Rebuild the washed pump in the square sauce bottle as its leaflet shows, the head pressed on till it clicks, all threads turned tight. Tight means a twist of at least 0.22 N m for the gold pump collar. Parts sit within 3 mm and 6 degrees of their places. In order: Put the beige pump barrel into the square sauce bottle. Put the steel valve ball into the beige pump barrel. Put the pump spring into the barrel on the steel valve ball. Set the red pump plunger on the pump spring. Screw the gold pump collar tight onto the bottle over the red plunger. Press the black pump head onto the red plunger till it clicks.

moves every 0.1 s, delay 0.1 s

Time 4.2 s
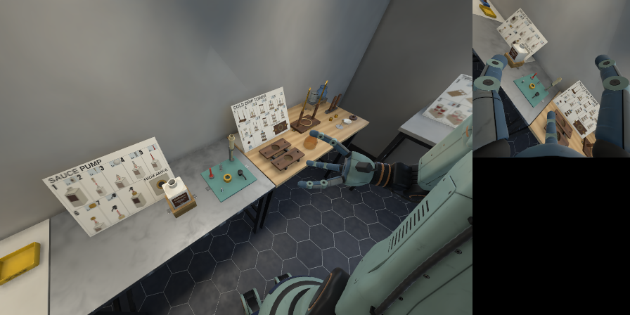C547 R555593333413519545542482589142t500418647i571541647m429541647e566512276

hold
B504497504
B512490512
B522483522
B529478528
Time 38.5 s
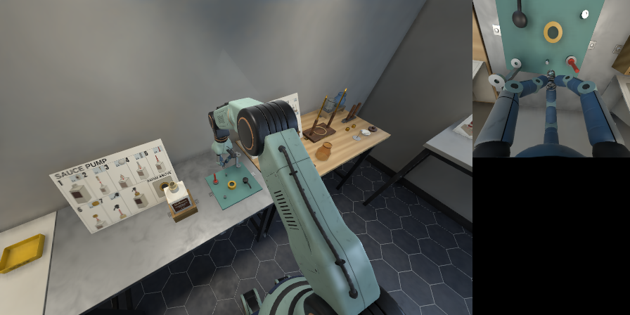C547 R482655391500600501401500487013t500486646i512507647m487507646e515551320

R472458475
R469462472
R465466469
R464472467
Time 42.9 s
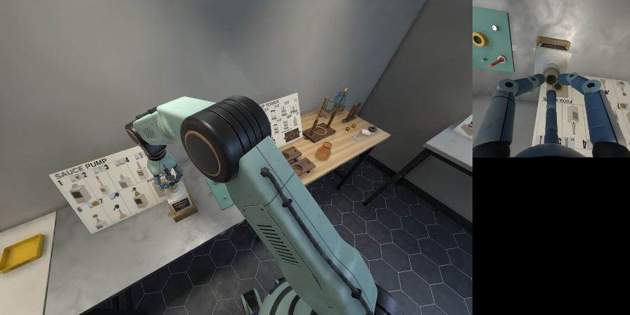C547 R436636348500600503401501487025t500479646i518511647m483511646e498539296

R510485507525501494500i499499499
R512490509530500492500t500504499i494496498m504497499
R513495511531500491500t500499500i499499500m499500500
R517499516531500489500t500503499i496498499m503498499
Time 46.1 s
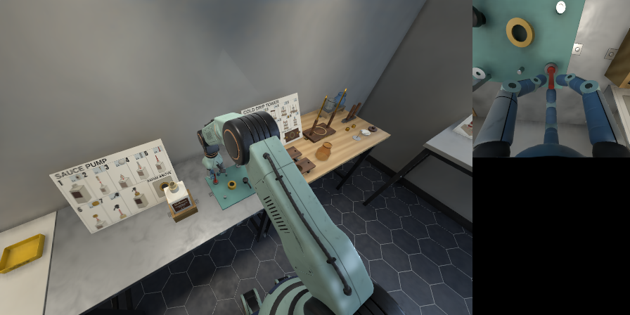C547 R473676384500600500401500488014t500486647i513508647m487507647e508562323

Rt500506500i495497500m505497500
Rt500506500i495497500m505498500
Rt500502499i499499499m501500499
Rt500504497i495497496m505497496
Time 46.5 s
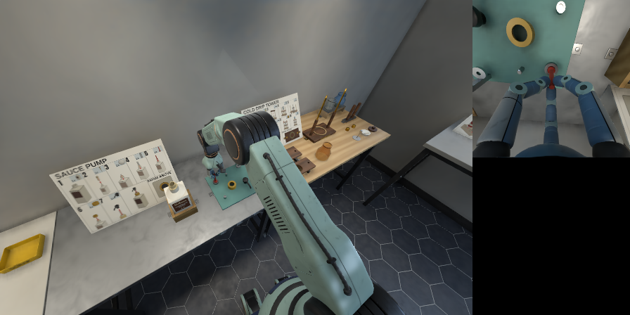C547 R473676384500600500401500488007t500490648i511506648m490506648e508562323

Rt500507496i490494494m510494494
Rt500509495i488493493m512493493
hold
Ri489494494
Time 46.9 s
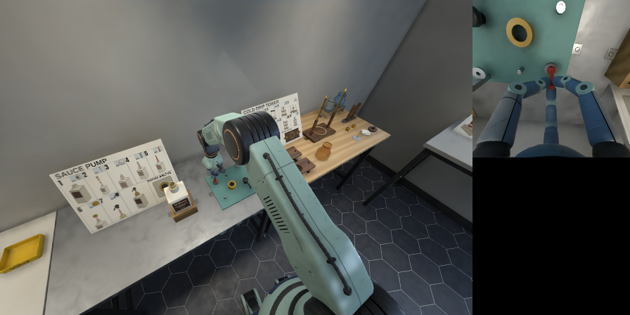C547 R473676384500600500401500487005t500490646i510505646m491505646e508562323

hold
hold
R500490500
R500479500
R499467499
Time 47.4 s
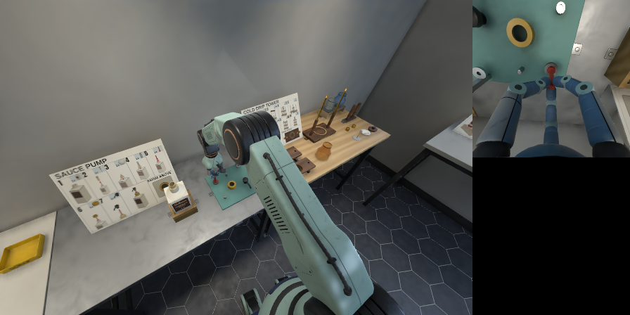C547 R473673384500600500401500488005t500490646i510506646m491505646e509560322

R497459497
R493453494
R490450490
R485449486
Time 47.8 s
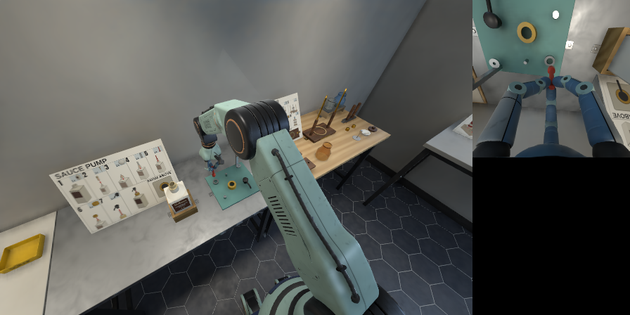C547 R470655382500600500401500487005t500490646i510506646m491505646e510548315

R481450482
R477455478
R474458475
R471464472
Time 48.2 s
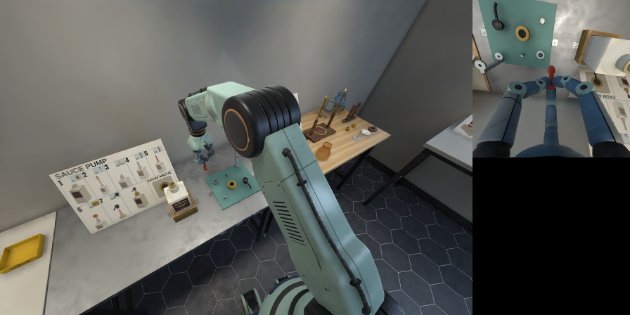C547 R462634374500600501401500488005t500490646i510506646m491505646e509539306

R468468469
R465475466
R463482464
R464492466
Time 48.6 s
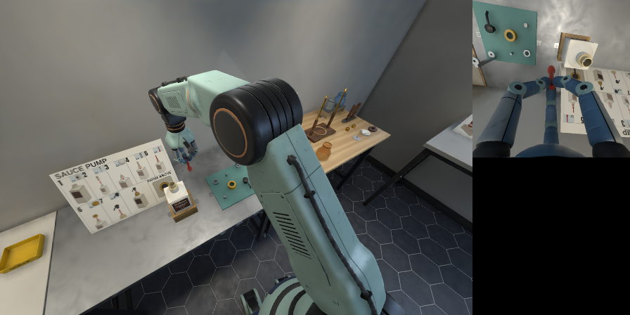C547 R447621360500600500401500487005t500490646i510506646m491505646e505535298

R468501470
R478510480
R489513490
R497509496
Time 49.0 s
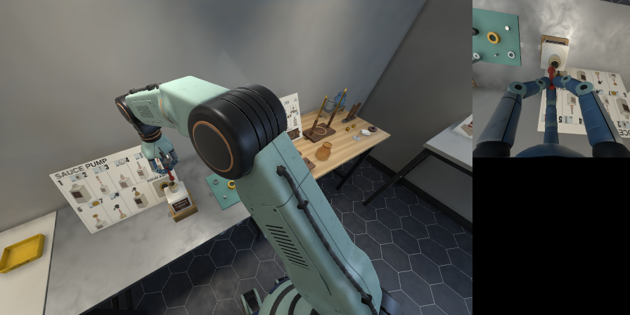C547 R436622349500600500401500488005t500490646i510506646m491505646e500536295

R499503499
hold
hold
R500508500
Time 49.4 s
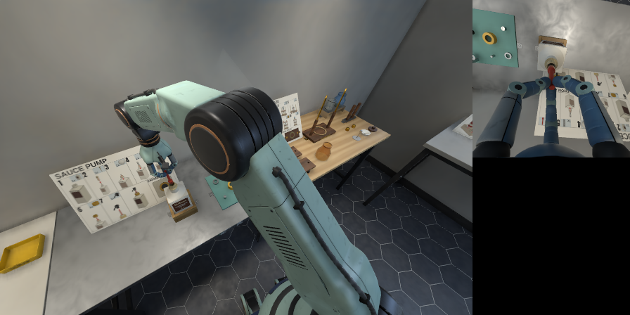C547 R435624348500600500401500487005t500490646i510506646m491505646e500536295

R501517500
R501520500
R500517500
R500513500
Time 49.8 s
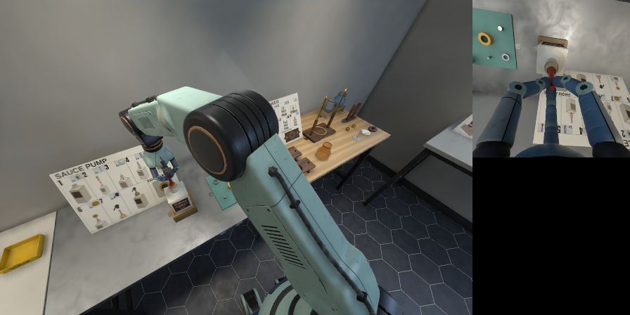C547 R435631348500600500401500487005t500490646i510506646m491505646e498538296

R500510500
R500506500
hold
hold
Rt500504498i494497497m506497497
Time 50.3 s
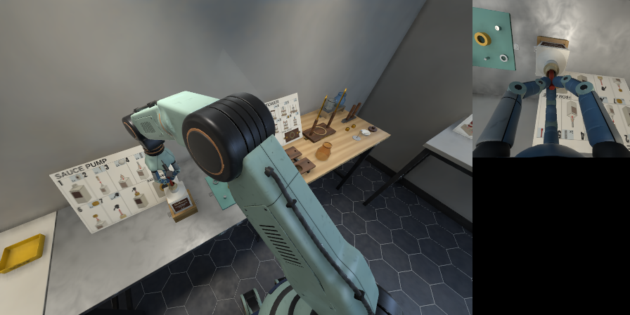C547 R435634348499600500401499487006t500490647i510506646m490506646e498539297

Rt500500501i499500500m501500500
Rt500498500i502501500m498501500
Rt500496500i504502500m496502500
R500501500t500491499i507504500m493504500
Rt500491500i507504500m493504500
Rt500495500i504502500m496503500
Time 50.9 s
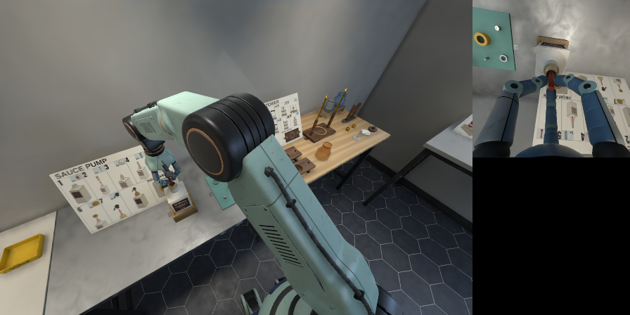C547 R435634348500600500401500487020t500482646i516509646m484509646e498539297

hold
hold
hold
R500488500500497500500
R501476500502493499500
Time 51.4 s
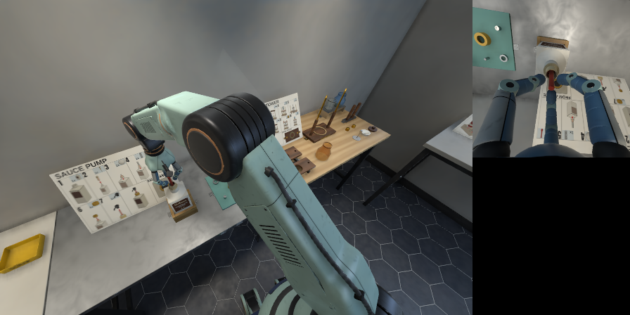C547 R435632348500600500401500486023t500480647i517510646m483510646e498538296

R507474501511488496500
R513480504520484493500t500494500i505503500m495503500
R517488506525484490500t500482500i516509500m484509500
R520495507528486488500t500482500i516510500m484509500
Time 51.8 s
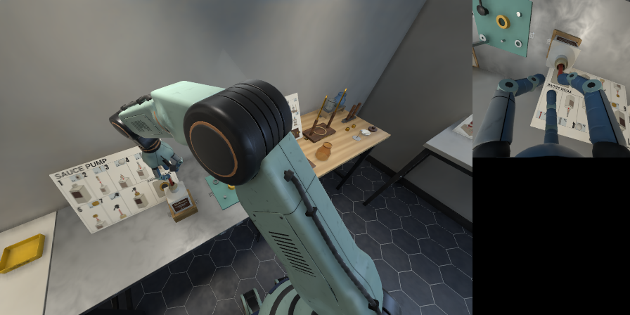C547 R440623350507597525407515467035t500474647i522512647m478513646e502530289

R523502509528487485500t500487500i512507500
R527507512526487482500
R535514517518486480500
R542521521508486479500
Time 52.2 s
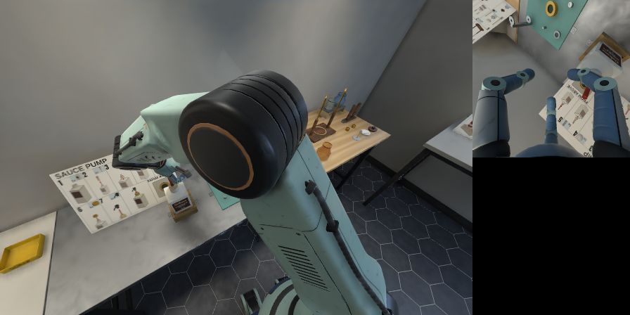C547 R453626357520579559422549461061t500461647i533519647m467520646e503527284

R547528523499487480500
R546533523493489483500
R543537522485489489500
R541540521478489494500
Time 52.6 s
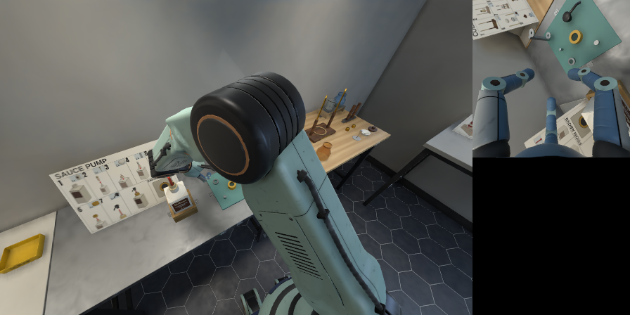C547 R472640366527579555445560442062t500461647i534519647m466520646e505530293

R539542519473489501500
R535544518470490506500
R530546517471490511500
R525550515473489514500
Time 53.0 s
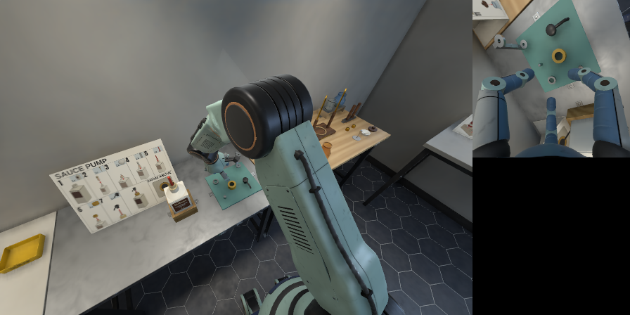C547 R487659373515596522453526416062t500461647i534519647m466520646e513538308

R519551511479490512500
R513549508486493509500
R507538503493495506500
R503525500498497503500
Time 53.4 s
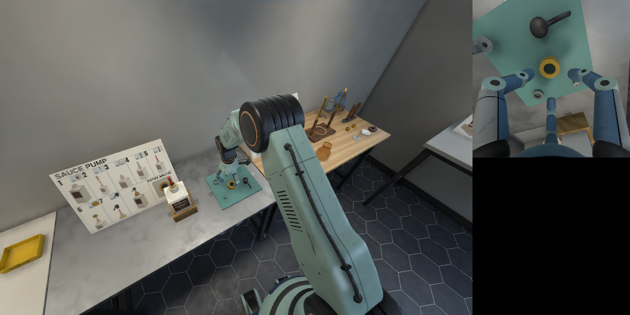C547 R493680376500600500461500408062t500461647i534519647m466520646e517553322

R501513500
hold
hold
hold
R502505501t500503500i497498500m502498500
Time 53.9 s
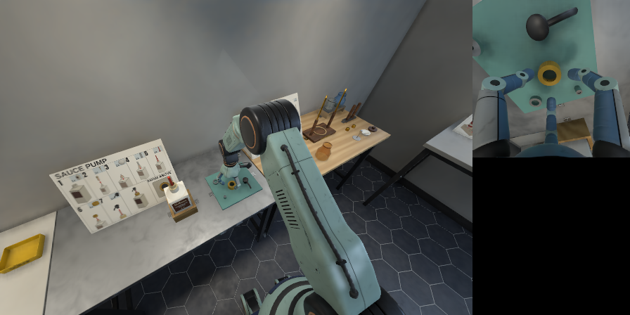C547 R494683377500600500462500407062t500461647i534519647m466520646e517555323

R504510503t500508498i490495498m509494498
R503512503t500503499i496498499m504498499
R501510502t500509498i489494497m511494497
R500508501t500498501i504502501m497502501
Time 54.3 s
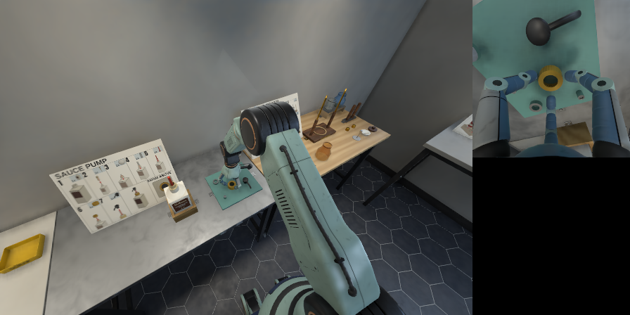C547 R495687377500600500462500407049t500466646i528516645m472516645e517559325

R500507500t500497501
hold
R500501500
Rt500504500i496498500m503498500
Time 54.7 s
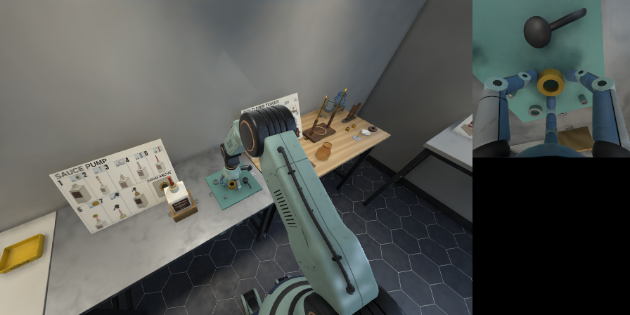C547 R495689378500600500462500407055t500464646i531518646m470518646e517560326

Ri496498500
Rt500504500i496498500
Rt500504500i496498500m503498500
Rt500504500i496498500m503498500
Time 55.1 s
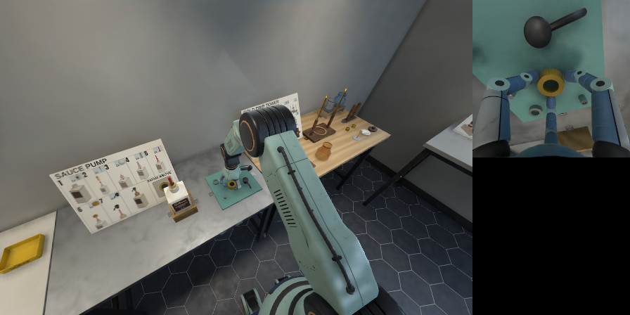C547 R495689378500600500462500407047t500469646i527516646m473516646e517560326

Rt500504500i496498500m503498500
Rt500502500i499499500m503498500
Rt500505498i493496497m506496498
Rt500511496i486491494m514492494
Rt500516493i479488490m520489490
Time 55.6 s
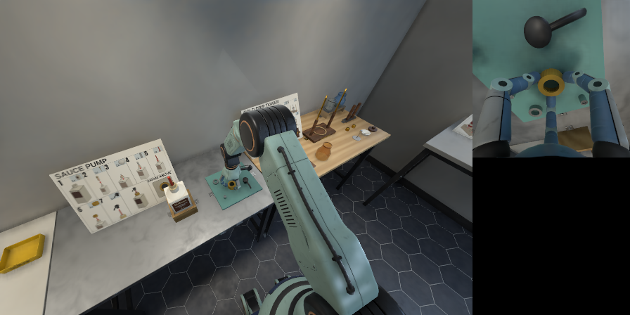C547 R495689378500600500462500407041t500472646i524514646m475514646e517560326

hold
Rt500515494i481489491m519489492
Rm518489492
hold
hold
